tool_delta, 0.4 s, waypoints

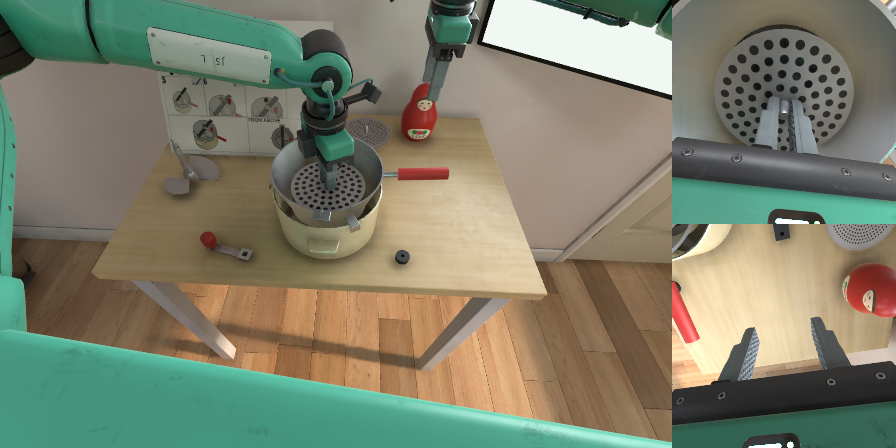R 178 299 553, 0 100 0, 6 0 100, 55. L -15 408 412, 1 100 0, 42 -1 -91, 11. Base. Camera 1335, 0 80 60, 100 0 0

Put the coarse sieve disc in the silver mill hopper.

R500500500 L499496521500500500489 B500500500
